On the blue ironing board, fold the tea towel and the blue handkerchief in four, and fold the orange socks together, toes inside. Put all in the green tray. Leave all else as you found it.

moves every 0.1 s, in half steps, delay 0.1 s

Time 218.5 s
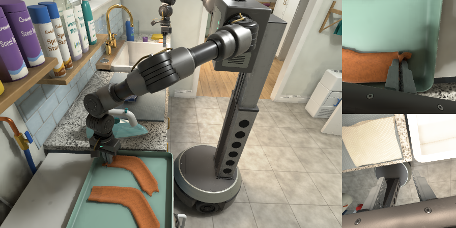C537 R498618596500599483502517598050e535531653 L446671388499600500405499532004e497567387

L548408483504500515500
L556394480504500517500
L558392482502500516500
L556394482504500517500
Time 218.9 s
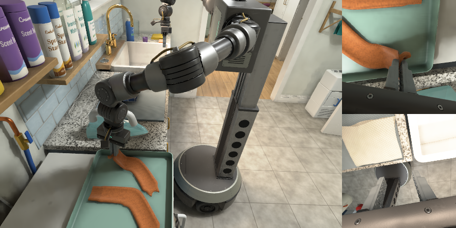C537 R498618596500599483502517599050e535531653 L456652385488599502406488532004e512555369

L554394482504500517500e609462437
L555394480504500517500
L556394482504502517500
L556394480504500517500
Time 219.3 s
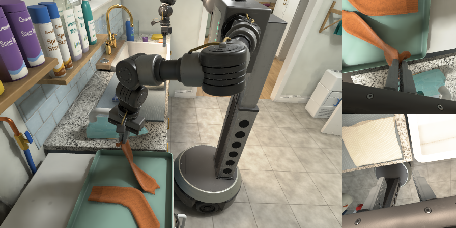C537 R498618596500599483502517598050e535531653 L467631381476597504408476532004e534548356

L557396478504500515500
L554408470504500515500
L550428461503500510500
L543454456501500506500
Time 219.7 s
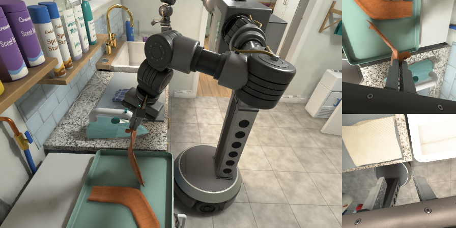C537 R498618596500599483502517598050e535531653 L478611376465593507412464531004e555551350

Re500502500 L533476457e545508495
L527488455e541498496
L530494445e545494497
L533494433e549496497
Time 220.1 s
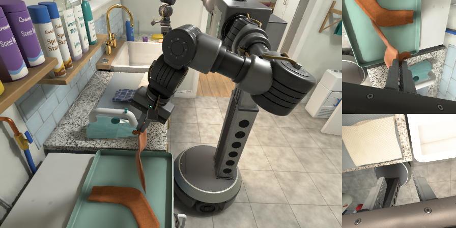C537 R498618596500599483502517599050e535531653 L485606367463593507412463531004e566553349

L538498428e548496501
L540500426e548490501
L540500424e544486503
L538500426e542478503
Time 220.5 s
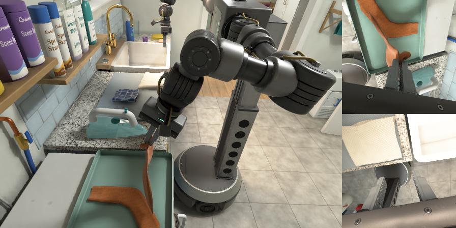C537 R498618596500599483502517599050e535531653 L492606352463593507412463531004e575552348

L537500424e534476504
L536500425e528478503
L525516438e516490502
L507538458e500502500
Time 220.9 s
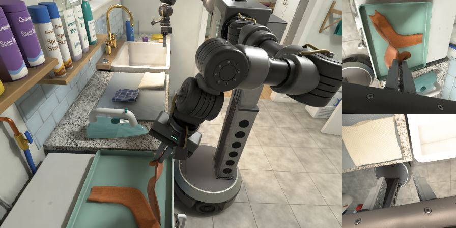C537 R498618596500599483502517599050e535531653 L500606337463593507412463531004e582548349

L483556488500496498500
L466562512500494496500
L458566532501488492500
L455568543503484488500
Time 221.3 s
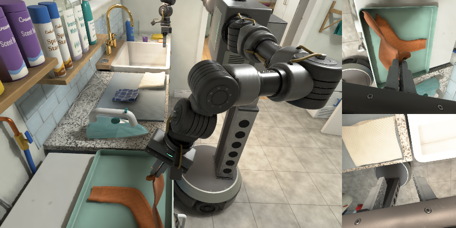C537 R498618596500599483502517599050e535531653 L496617336465593507411465528004e579549349

L451568547504482486500
L447566545504480486500
L443568540502480486500
L440566536501480488500
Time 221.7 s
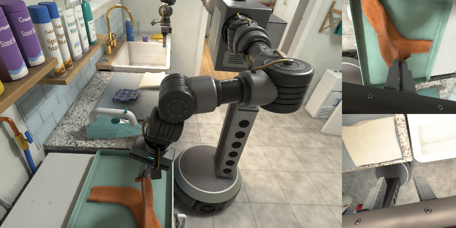C537 R498618596500599483502517599050e535531653 L486631344473596505405473515004e566552349

L436568531501484488500
L435566525499486488500
L436568517499492490500
L435568509497496492500
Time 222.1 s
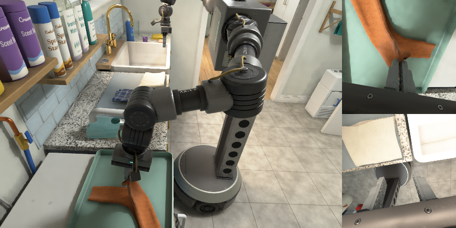C537 R498618596500599483502517599050e535531653 L473645350482598503402481505004e547559352

L433568503497498492500
L431568503497500492500
L431568503497500494500
L433570505495500493500e388542586
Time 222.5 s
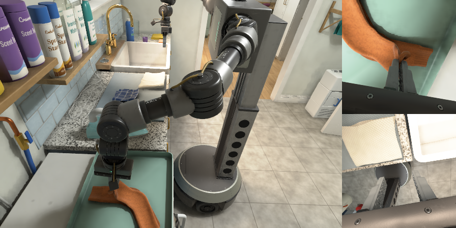C537 R498618596500599483502517599050e535531653 L459659351488599502401487504004e526568361

L441562504497500494500e386538602
L452548501497500494500e393540617
L468526499496500498500e428536591
L480504498
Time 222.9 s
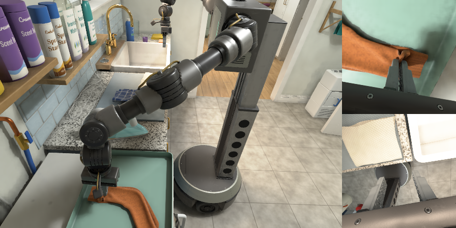C537 R498618596500599483502517599050e535531653 L449671352493600501400493504004e504576382

hold
hold
hold
hold
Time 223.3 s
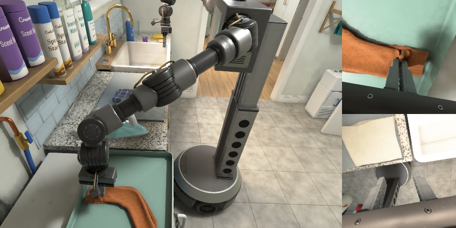C537 R498618596500599483502517599050e535531653 L448671352492600500400492504004e499579388

L500502502
L500504500500500500510
L496504500
L490502499500500500524
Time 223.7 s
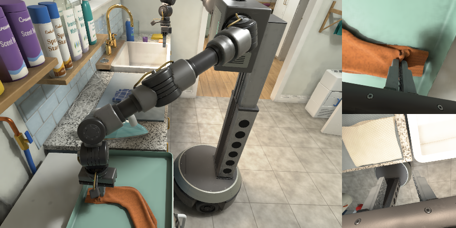C537 R498618596500599483502517599050e535531653 L447671352492600500400492504004e499579388

L486500500
L486500500500500500519
L488500501
L490496499
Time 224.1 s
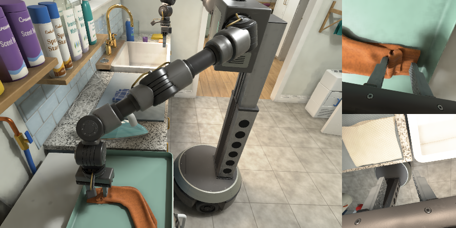C537 R498618596500599483502517599050e535531653 L445672352492600500400492504042e497581392

L492474499e500472486
L498450498500502500500
L519428488498512500500
L545418477498526498500
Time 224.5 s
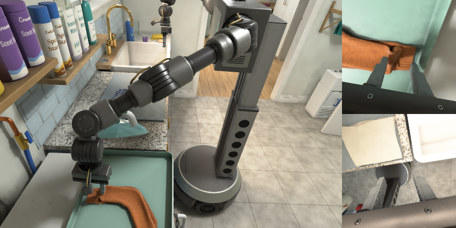C537 R498618596500599483502517599050e535531653 L444665351492600500400492505042e497577390

L573424462498540496500
L594442452499548494514
L602454447499552492500
L600458449499552492500
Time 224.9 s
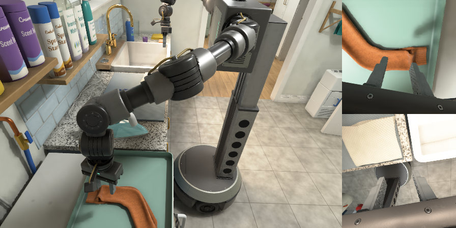C537 R498618596500599483502517599050e535531653 L459651343495600500406495533042e512561370

L594462452499550494500
L585464457499544494500
L566472467500534496500
L543482478500524496500
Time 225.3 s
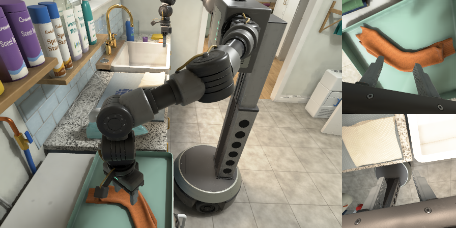C537 R498618596500599483502517598050e535531653 L477644334499600500421499562056e529554359

L521492488
hold
L500500500500500500500
L500500502
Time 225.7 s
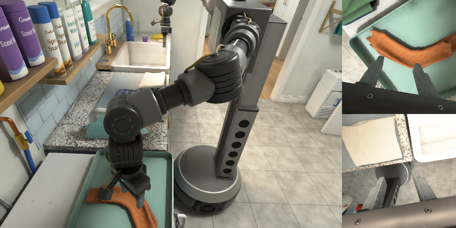C537 R498618596500599483502517599050e535531653 L481642332500600500426500568056e533553357

hold
hold
L503528506
L506560515
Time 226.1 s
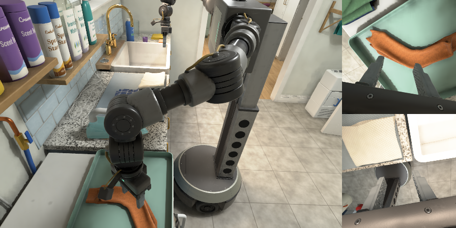C537 R498618596500599483502517599050e535531653 L481642332500600500427500568056e533553357

L512596521e498532502
L514610524500498500500e491534507
L512604517
L507582511
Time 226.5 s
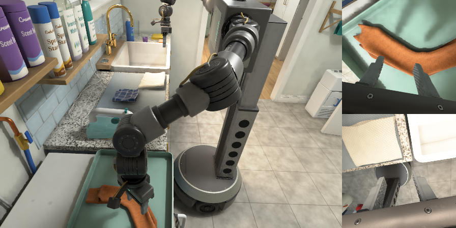C537 R498618596500599483502517599050e535531653 L483661336501600500426501567056e532559357

L501556506
L500536502
L500518500
hold
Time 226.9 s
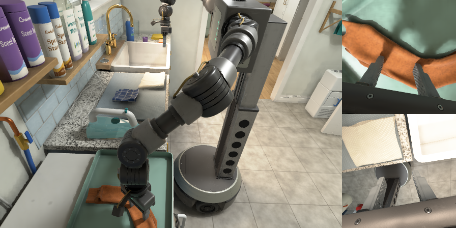C537 R498618596500599483502517599050e535531653 L484672337500600500426500567056e529565360

hold
hold
hold
L500506500
hold
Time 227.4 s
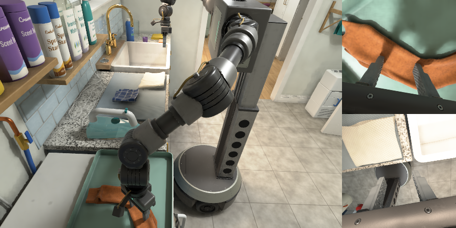C537 R498618596500599483502517599050e535531653 L484672337500600500426500567056e529565360

hold
hold
L500504498502500500490
L500504498502500500490
L502506498500500500490
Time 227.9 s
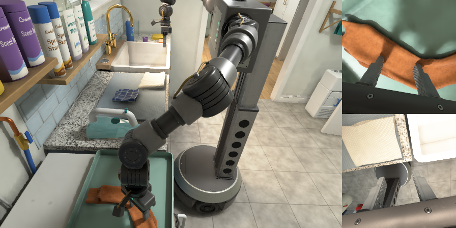C537 R498618596500599483502517598050e535531653 L484672337500600500426500567056e529565360

L502506500500500500490
L502504500500500500490
L500504498500500500490
L500506498500500500490
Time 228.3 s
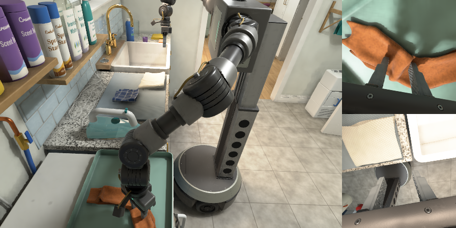C537 R498618596500599483502517598050e535531653 L484672337499600500426499567037e529565360

L500506498500500500490
L502504500500500498490
L502504498500500498490
L500506498500500500491
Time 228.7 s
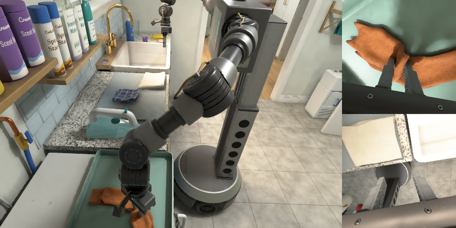C537 R498618596500599483502517598050e535531653 L484672337500600500426500567018e529566360

L502506498500500500492
L502504500500502500495
hold
hold
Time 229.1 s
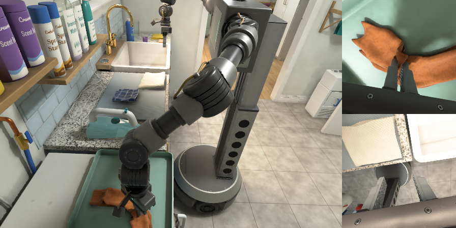C537 R498618596500599483502517598050e535531653 L484672337499600500426500567007e529566360

hold
hold
L492480503502500496500
L479454510505500494500
L464422518509500493500
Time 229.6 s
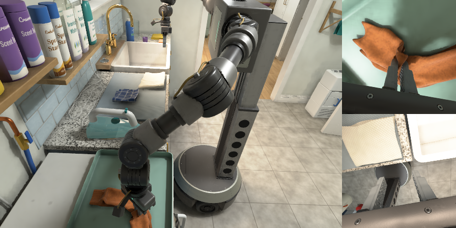C537 R498618596500599483502517599050e535531653 L483671337500600501426500567007e528565360

L457404523509500491500
L451394527511500489500
L451392527511500487500
L451392529511500489500
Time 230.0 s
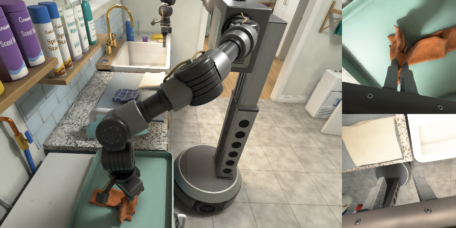C537 R498618596500599483502517599050e535531653 L475654341506600507426500567007e521558364

L452392533509502491500e422454566
L459392544509504495500e448438549
L468392557506508499500
L486398577506514503500
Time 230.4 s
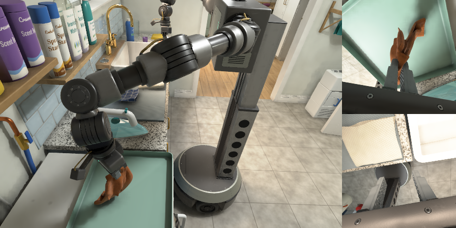C537 R498618596500599483502517599050e535531653 L465632348511598514427499568007e507549375

L502408595503522506500
L517420606503526506500
L526432615504530504500
L529440622502532500500
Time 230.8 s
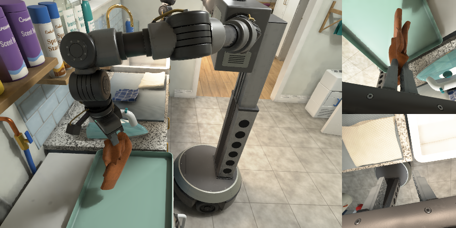C537 R498618596500599483502517599050e535531653 L465614365510598514436495577007e516534369

L533446624500534496500
L538454627501536490500e497436528
L547466624499536488500e484438538
L557480623497538488500e479442544
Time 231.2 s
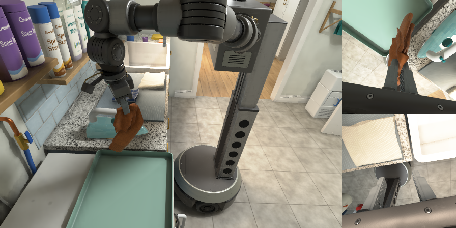C537 R498618596500599483502517599050e535531653 L471602390514598512456496590006e520523370

L563492622497540488500e475456544
L561502623499540490500e469470545
L555510623501538494500e463482546
L540518613502530496500e456490550
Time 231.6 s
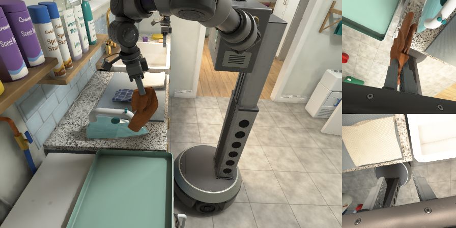C537 R498618596500599483502517599050e535531653 L483600415523597504481501598006e515513379

L527524604502522496500e448504549
L512530596502514498500e444516552
L500534589502510498500e444518556
L491538585e445520562
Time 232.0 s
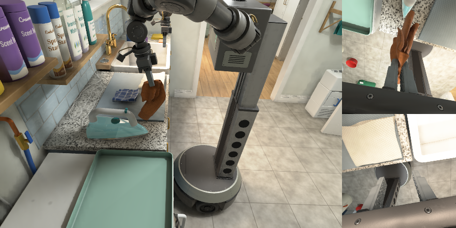C537 R498618596500599483502517599050e535531653 L489604436525597499498501600006e505513389

L485538585e446522567
L481540582e448526569
L481542578e452526571
L486546569496502502500
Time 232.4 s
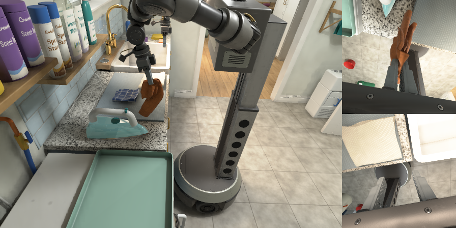C537 R498618596500599483502517599050e535531653 L486611453526597499500501600006e494517403

L492550555492502501500
L497552546488502501500
L499554544486502502500
L502558555481504504500
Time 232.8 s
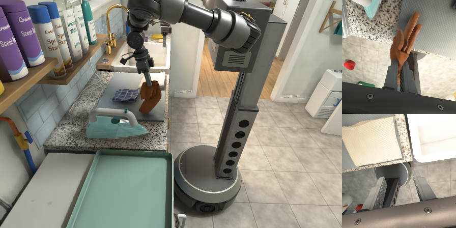C537 R498618596500599483502517599050e535531653 L484621465526596494501506600006e485523419

L503564567481504508500
L502566575481502510500
L501566579483502510500
L501564579487502511500
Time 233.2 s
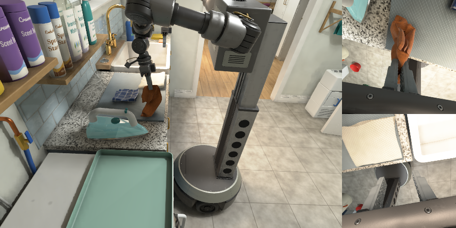C537 R498618596500599483502517599050e535531653 L484634477521596481503519598006e480532441

L502564577491504509500
L502564577495502510500e511550600
L502566577499502510500
L502564577503502510500
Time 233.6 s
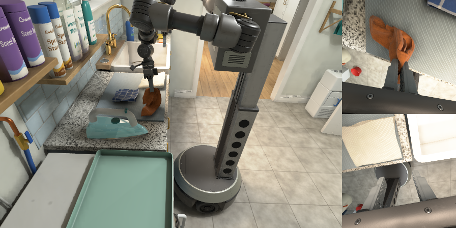C537 R498618596500599483502517599050e535531653 L484647493515595473503527596006e480543464

L502562573505502511500e516568556
L500550558509500509500e509558531
L500536540510500505500e504542515
L500518520508500503500e502514504
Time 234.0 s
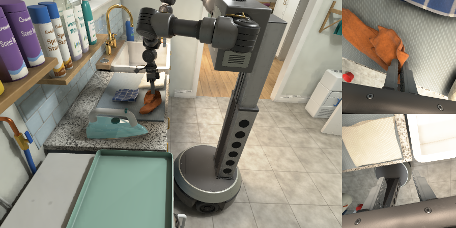C537 R498618597500599483502517598050e535531653 L484660508509597476502524597006e483555476

L501508506e500508496
Le498500498
L500500500
hold
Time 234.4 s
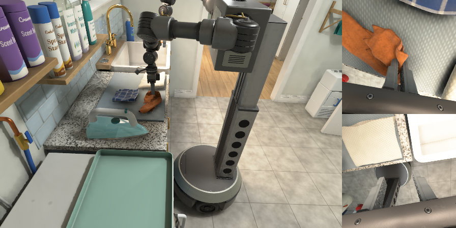C537 R498618596500599483502517599050e535531653 L484662511508597479501521598006e483558476

L500498502502500500517
L502496504
L503490508
L504482517502500500500
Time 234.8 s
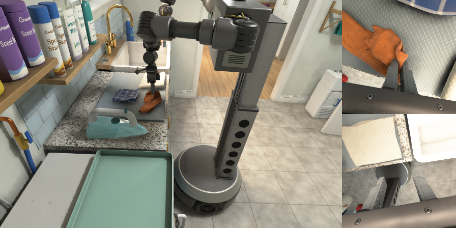C537 R498618596500599483502517599050e535531653 L484662511508598480501520598011e483557476

L502464516502502500500
L497438506502504500500
L487430474504508500512
L475440431510514501500
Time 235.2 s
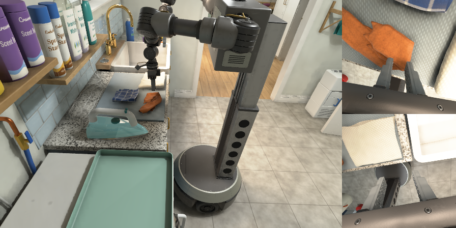C537 R498618597500599483502517598050e535531653 L485654514507598481503519598023e483552476

L465456396516520502500
L462464383518522502500
L462468383518524504500e492456350
L466468392518522504500e505458358
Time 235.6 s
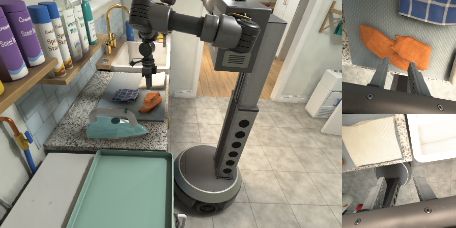C537 R498618596500599483502517598050e535531653 L478644496504599489514510598035e478542453

L472472410514518504510e512470375
L479478433510514503500e514482409
L488488460506508503500
L494496483
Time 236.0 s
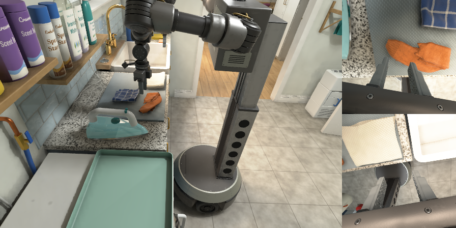C537 R498618596500599483502517598050e535531653 L473639478500600499527501596044e480535428

hold
hold
hold
hold
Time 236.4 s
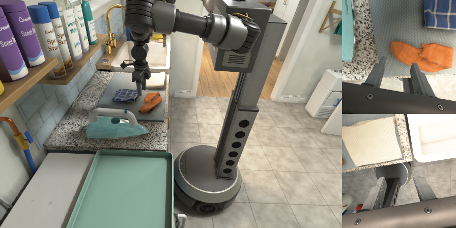C537 R498618596500599483502517599050e535531653 L472638476500600500529500596045e481535425

hold
L508528505502504500500
L513558513502506498500
L520590520504508498500
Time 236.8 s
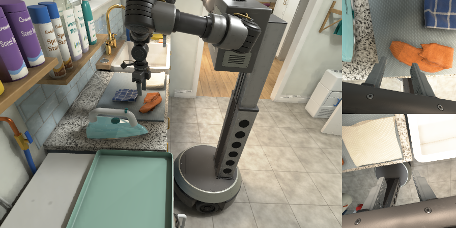C537 R498618596500599483502517599050e535531653 L472640476500600501529499596045e480536425

L521604524504510498500
L518600518
L509580509502504500500
L504556502e502558498
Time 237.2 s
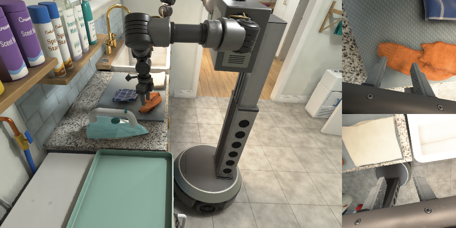C537 R498618596500599483502517599050e535531653 L476659480502600503535497594045e478552430

L502536500e503542492
L502518498e503526492
Le500506498
hold
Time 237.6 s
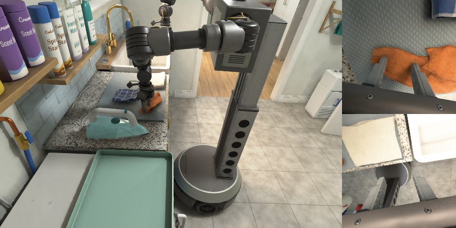C537 R498618596500599483502517599050e535531653 L476667480501600503536496593045e478561429

L500502500
hold
hold
L500504500
L500506500
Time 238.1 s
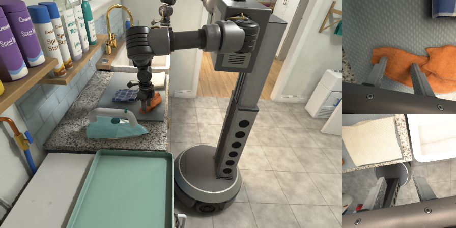C537 R498618596500599483502517599050e535531653 L477667480501600503535497593045e478560430

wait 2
L500506500500500498490
L500506500502500498490
L500504500502500498490
L502504500502500500490
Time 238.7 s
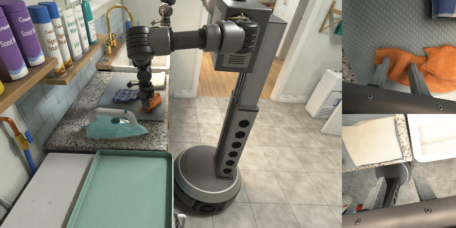C537 R498618596500599483502517599050e535531653 L476667480501600503535497593035e478560430

L502506500500500500490
L502504500500500498490
L502504500500500498490
L502504498500500500491
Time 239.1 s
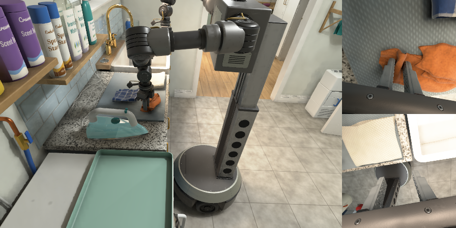C537 R498618596500599483502517599050e535531653 L476667481501600503535496593017e478560430

L502506498500500500492
L500506498500500500495
L500504498500500498495
hold
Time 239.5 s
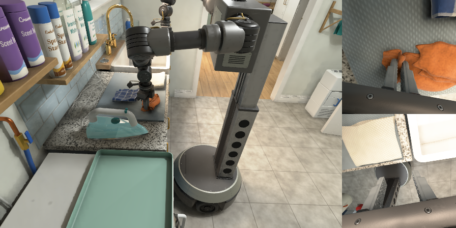C537 R498618596500599483502517599050e535531653 L477667481501600504536496593007e478560430

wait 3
L500506498
hold
hold
L501476506
